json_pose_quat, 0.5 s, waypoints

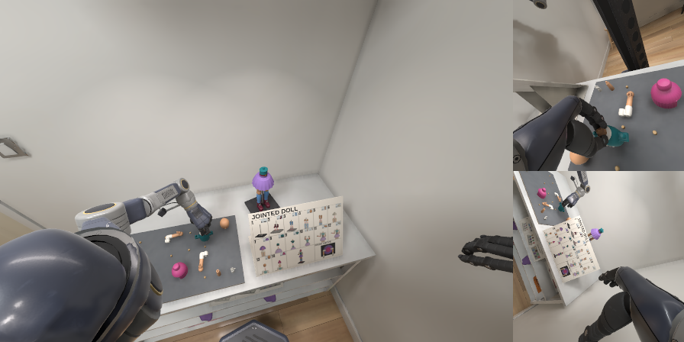R 359 -363 495, 30 -17 -94, 51 86 0, 96, tips 15 -12 123, 21 106 124, 4 106 125, -13 107 122, -28 104 102. L 387 404 108, 0 0 -100, 32 95 0, 9, tips 15 -31 125, 24 -54 125, 8 -57 126, -10 -43 56, -22 -42 51. Base. Camera 111 30 849, 69 27 -68, 36 -93 0
{"right": {"position": [0.359, -0.363, 0.495], "rotation": [0.168, 0.258, 0.950, -0.044], "gripper": 0.096, "thumb": [0.015, -0.012, 0.123], "index": [0.021, 0.106, 0.124], "middle": [0.004, 0.106, 0.125], "ring": [-0.013, 0.107, 0.122], "little": [-0.028, 0.104, 0.102]}, "left": {"position": [0.387, 0.404, 0.108], "rotation": [0.002, -0.160, -0.987, -0.001], "gripper": 0.009, "thumb": [0.015, -0.031, 0.125], "index": [0.024, -0.054, 0.125], "middle": [0.008, -0.057, 0.126], "ring": [-0.010, -0.043, 0.056], "little": [-0.022, -0.042, 0.051]}, "base": [0.000, 0.000, 0.000]}

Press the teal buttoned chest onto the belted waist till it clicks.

{"right": {"position": [0.358, -0.363, 0.495]}, "left": {"position": [0.396, 0.398, 0.124], "rotation": [0.000, -0.018, -1.000, 0.001], "gripper": 0.000, "thumb": [0.017, -0.053, 0.117], "index": [0.022, -0.045, 0.121], "middle": [0.005, -0.045, 0.120], "ring": [-0.011, -0.043, 0.056], "little": [-0.021, -0.042, 0.051]}}
